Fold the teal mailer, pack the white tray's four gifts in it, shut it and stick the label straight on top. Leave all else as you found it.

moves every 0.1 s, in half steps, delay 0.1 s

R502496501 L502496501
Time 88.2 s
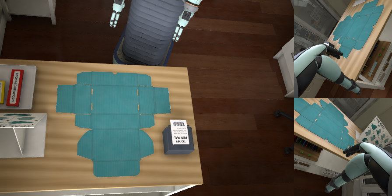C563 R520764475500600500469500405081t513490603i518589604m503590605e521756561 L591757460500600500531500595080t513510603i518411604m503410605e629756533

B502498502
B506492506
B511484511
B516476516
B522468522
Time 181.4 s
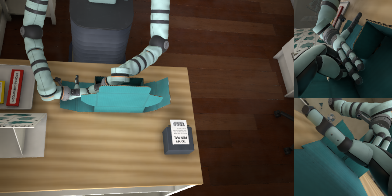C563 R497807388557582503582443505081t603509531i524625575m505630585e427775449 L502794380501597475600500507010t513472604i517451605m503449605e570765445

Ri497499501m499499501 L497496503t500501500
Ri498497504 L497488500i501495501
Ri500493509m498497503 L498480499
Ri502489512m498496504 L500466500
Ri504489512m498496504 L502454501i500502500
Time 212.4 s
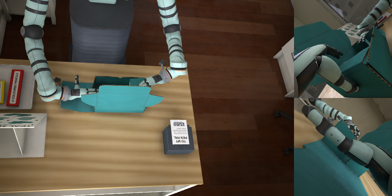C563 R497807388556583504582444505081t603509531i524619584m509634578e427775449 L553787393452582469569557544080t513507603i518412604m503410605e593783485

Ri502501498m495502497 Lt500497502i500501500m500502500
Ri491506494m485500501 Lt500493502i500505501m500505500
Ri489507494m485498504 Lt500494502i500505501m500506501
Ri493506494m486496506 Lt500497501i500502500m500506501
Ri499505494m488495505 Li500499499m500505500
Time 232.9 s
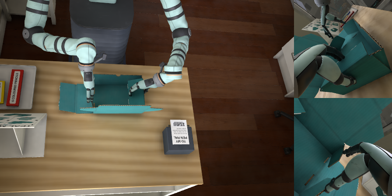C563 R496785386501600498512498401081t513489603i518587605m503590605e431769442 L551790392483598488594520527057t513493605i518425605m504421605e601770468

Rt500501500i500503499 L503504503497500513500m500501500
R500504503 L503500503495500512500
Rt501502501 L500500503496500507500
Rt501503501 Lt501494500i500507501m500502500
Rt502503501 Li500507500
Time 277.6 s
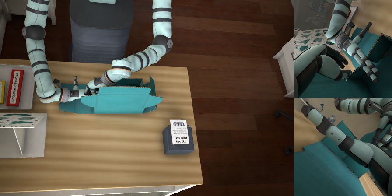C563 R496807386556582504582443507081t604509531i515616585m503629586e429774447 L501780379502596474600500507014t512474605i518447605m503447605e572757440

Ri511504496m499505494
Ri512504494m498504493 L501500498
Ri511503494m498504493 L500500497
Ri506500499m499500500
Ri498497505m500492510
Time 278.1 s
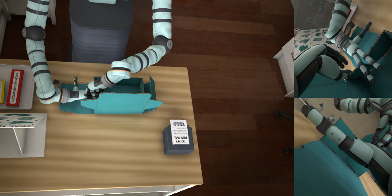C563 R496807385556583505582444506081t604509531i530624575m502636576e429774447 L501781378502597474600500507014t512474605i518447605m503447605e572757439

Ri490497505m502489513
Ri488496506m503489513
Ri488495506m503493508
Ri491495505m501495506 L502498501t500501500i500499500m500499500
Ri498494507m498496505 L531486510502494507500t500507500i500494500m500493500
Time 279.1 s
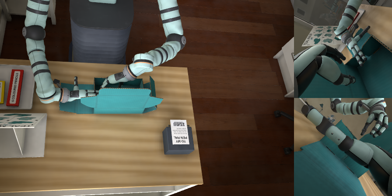C563 R496807386557582504582443506081t604509531i523619583m504630585e429774447 L522773385490597476596515522053t512493605i518427606m503427605e590760448

Rm494504493 L595466529505482522500t501515498i500487499m500486500e570508560
Ri502501499m496504493 L598466529505482522500i500492498e566506565
Ri494498504m500504493 L597472523502482525500t500504499i500497499
Ri488497505m503503495 L593482517499484530500
Ri488497505m505501498 L586490511495486532500
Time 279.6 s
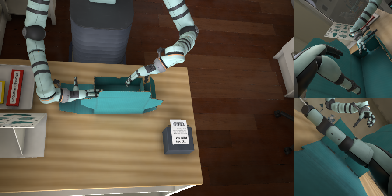C563 R496807386556582505582443506081t604509531i525622578m501636576e429774447 L547765392472593475585536539080t513511603i518411604m503411606e608763466

Ri489496505m506498503 L579496508492488532500
Ri496495506m505495507 L573508506492490532500e488536555
Ri505494507m502494509 L570520503492490532500e476542548
Ri511499502m499494508 L550540502492492525500e472538537
Ri512504495m496496505 L524560502494496516500
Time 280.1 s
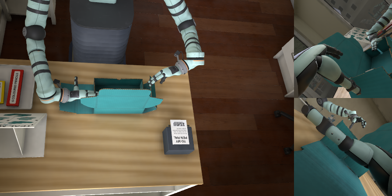C563 R496807386556583505582444506081t604509531i516618584m507632582e429774447 L567767394449579465566562543080t513511603i518411604m503411605e609772483

Ri512503495m492497503 L507566501495498509500
Ri512503494m491496503 L499566502
Ri510503494m491495504 L493560502499500502500
Ri506503494m495494505 L492554504
Ri500502497m500496505 L493534502
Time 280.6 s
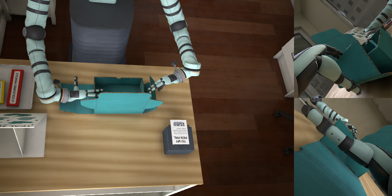C563 R496807386556582505582443506081t604509531i530626573m499628586e429774447 L569785394444574462561568541080t513511603i518411604m503411605e600779488

Ri493499503m505496506
Ri488495508m509495506
Ri488491512m509496505 L500498500
Ri490490511m506499501
Ri496489511m500502497
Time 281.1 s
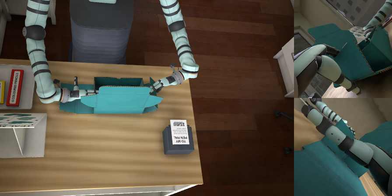C563 R496807386556583504582444507081t604509531i518623578m509626589e429774447 L568788394445574462561567542080t513511603i518411604m503411605e599781489

Ri501490510m494504495
Ri506493508m489505494 Lt500499500i500503501m500501499
Ri510496505m488504494 L484500497t500493502i500511502m500506500
Ri511498502m488504493 L464504496501500498500t500488501i500511502m500512500
Ri511501498m491503493 L466498498503500497500t500486501i500501500m500513500
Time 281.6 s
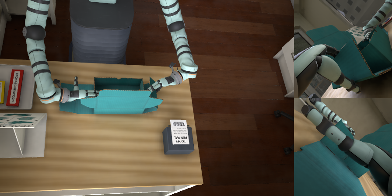C563 R496807386557582504582443506081t604509531i522617585m500632581e429774447 L566789393445574462561567542079t512507604i518417605m503415605e598781489

Ri510504494m497504493 L476490501503500497500t502496501i500501500m500499500
Ri506505493m505502497 L482486500503500497500t505485503i499511501m500499500
Ri500503496m512499502 L482486500504498495500t506474503i499521502m500505501
Ri493499502m512493511 L480486502505498494500t506467501i499522501m500510500
Ri488495507m512489513 L477488502505500494500
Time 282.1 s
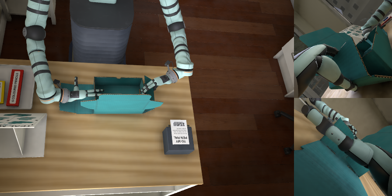C563 R496807386556583505582444506081t604509531i527625575m504636575e429774447 L561786393449578464564563544071t509504604i519420605m503419605e598781488

Ri488494508m508489513 L476492501505500494500t508468501
Ri491493507m500488512 L477494499506498492500t509468501i498517501m500506501
Ri496492509m494490510 L479494501508498494500
Ri500492508m490493507 L479498501507498495500
Ri507495504m488499501 L483500499507498495500t510468500m499506500
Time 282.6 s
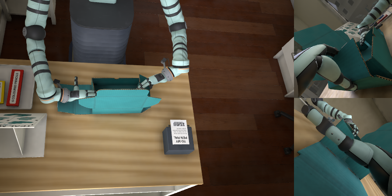C563 R496807386556583505582444506081t604509531i516618584m505623592e429774447 L555785393454583469569555546069t509503605i519422606m504421606e600779486

Ri511500499m489503497 L487502500507498495500
Ri512505494m492506493 L490502500507498495500t512468500i497517501
Ri512507491m499508490 L491502498505498497500
Ri509504494m507507491 L494502498t514468500i497518501
Ri504501499m512503496 L496502499
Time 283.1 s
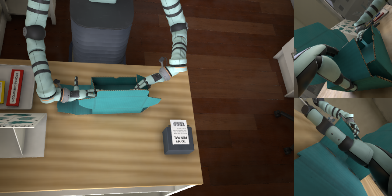C563 R496807386556583505582444506081t604509531i528624576m497632581e429774447 L553785393459587472573550547069t509503604i519422606m504421605e601778484

Ri497496506m512497503
Ri490495508m512492509
Ri488492510m502493508 L496502499503496503500t515467500m498505500
Ri489491510m495497504
Ri493489510m494500500
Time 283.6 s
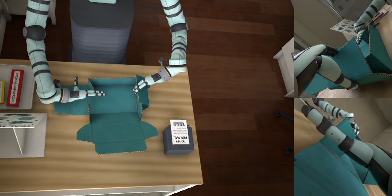C563 R496807386556583505583444506081t604509531i519621580m509628586e430774447 L553786393459587472573550547068t513503605i519422606m503422605e601778483

Ri499491509m497501499
Ri508494506
Ri511501500m499501500
Ri511504496 L506498499
Ri512506493 L514496501t509468500e502500501
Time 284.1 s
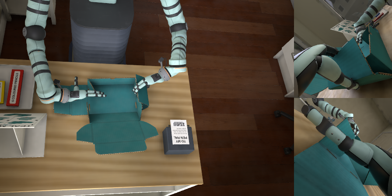C563 R496807386556583505583444506081t604509531i520618584m504629585e429774447 L553786393459586472573550547068t514503605i519422606m503422605e600778484

Ri512504493 L520488504e506498502
L522480502
Ri503497504 L520470501
Ri497498504 L516456500
Ri491497505 L510458500
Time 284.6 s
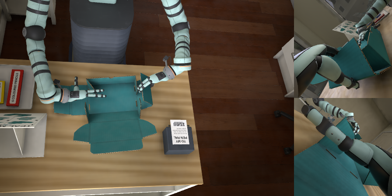C563 R496807386556583505583444505081t604509531i529625576m504629586e429774447 L558781394458586471572551547065t514501606i519423606m503422605e603777484

Ri488497504 L504478501t498476495i500514498m501506500
Ri489498502 L500492503t492505498i501502498m501513500
Ri492500498 Lt492517499i501493499m501506500
Ri500504494 Lt495524500i501486500m501496500
Ri507504495 Lt498516500i501488500m500492500
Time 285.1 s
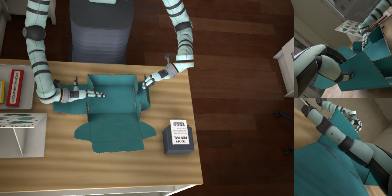C563 R496808386556583505583444506081t604509531i514621580m503629586e429774447 L559777394459587472572550549036t513484604i517436605m503434605e606774483

Ri508503497 Lt500508500i500493500m500494500
Ri505500500
Ri502498502
Ri501497504
hold
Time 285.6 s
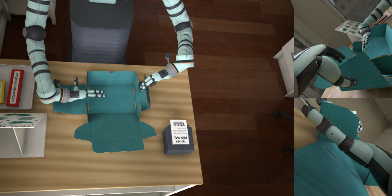C563 R496808386556583505583444506081t604509531i522622579m503629586e429774447 L559777394459587472571550549056t513496604i518426605m503427605e606774483

R499496502 L499494502t500497500i500501500m500502500
R499472502 L492464501501498498500t500492500i500507500m500507500
R499442502 L482428500504494495500t500487500i500512500m500512500
R499428502 L461436497510486490500t500488500i500512500m500511500
R498426499500500503500 L444470493516476487500t500495500i500503500m500502500e496482455
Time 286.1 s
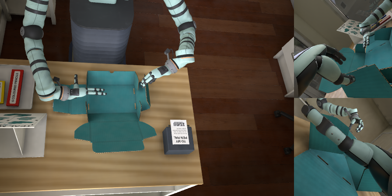C563 R496800386555583504583444506081t604509531i523621581m503629586e427773447 L556768394462589473571546553038t513486604i518435605m503436606e609771480

R496432489500500510500 L435490491517472486500t500502500i500501500m500501500e480492452
R496440476499498514500 L434496492517472486500t500498500i500502500m500502500e475490446
R495450468498498519500 L434498492517472486500t501490498i500509498m500505498e467486439
R495460468498498524500 L435498491517472486500t500499500i500502500m500502500e458486434
R495464468498498524500 L437502492517472486500t500497500i500502500m500502500e450486435
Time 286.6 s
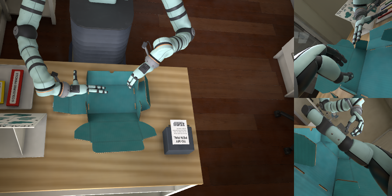C563 R495784380544590504590456508081t604509531i523621581m503629586e423765439 L539767391482597482559526577024t513479604i518443605m503441605e604766466

R495466468498498524500 L438512493517472486500t499503501i500497501m500499501
R495466468497498526500 L443536494517472486500
R497466469497498523500 L450560495519474487500t500501500i500499500
R498474480497500516500 L470546499513482490500
R499488494 L490516502
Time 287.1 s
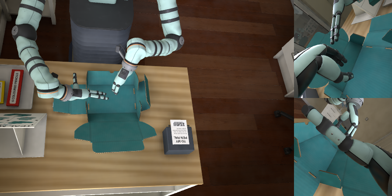C563 R493776370522597503597477510081t604509531i523621581m503629586e427750428 L524777389498600496539504592028t513481604i518441605m503440605e589765452

hold
hold
hold
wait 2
R499496504
R499496504
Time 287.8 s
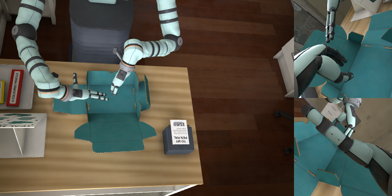C563 R493776370521598502597479510081t604509531i523621581m503629586e427749427 L524778389499600497538503593027t513481604i518441605m503440605e587766452

hold
hold
Rt494491521i497484514m500468518
Rt477482545i495471522m500465520
Rt454480557m500470512
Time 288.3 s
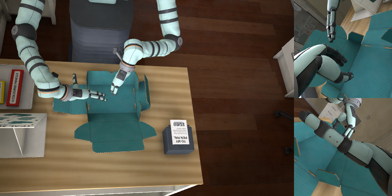C563 R493776370521598502597479510081t601503543i521612590m503612599e427749427 L524778389499600497538503593027t513481604i518441605m503440605e587766452

Rt431488549m500486503
Rt435498529i499492503
Ri500496502
Rm500499500
Rt493501501
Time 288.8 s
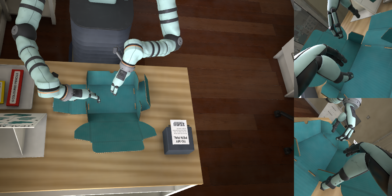C563 R493776370521598502597479510081t520489603i518590604m503590605e427749427 L524778389499600497538503593027t513481604i518441605m503440605e587766452

Rt494501500
Rt496500500
hold
R500500503t499510501i500491501m500494500 L499522502
R500504503t499516501i500486501m500489500 L500566500
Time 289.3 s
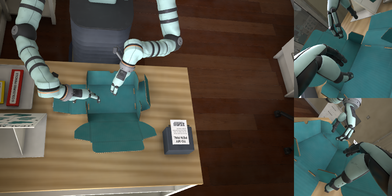C563 R493776370521598502597479510081t513490603i518589604m503590605e427749427 L524779389499600497538503593027t513481604i518441605m503440605e587766452

R500508503t500515501i500486501m500488500 L502590501
R502508501t500512500i500488500m500488500 L500588503
R502508501t500513500i500488500m500488500 L500568503
R500508503t500512500i500489500m500488500 L500542503
R500506503t500505500i500495500m500488500 L500522503
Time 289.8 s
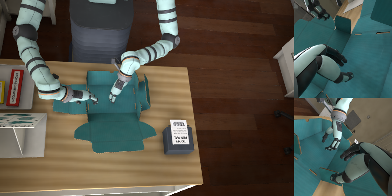C563 R493779370521598502597479510044t513512605i518567605m504571605e428750427 L524800388499600497538503593027t513481604i518441605m503440606e587772459

Rt500503500i500495500m500495500 L500506503
Rt500499500i500499500m500498500
Rt500507499i500494499m500499500
Rt500501500i500499500m500498500
Rt500507499i500495499m500497499
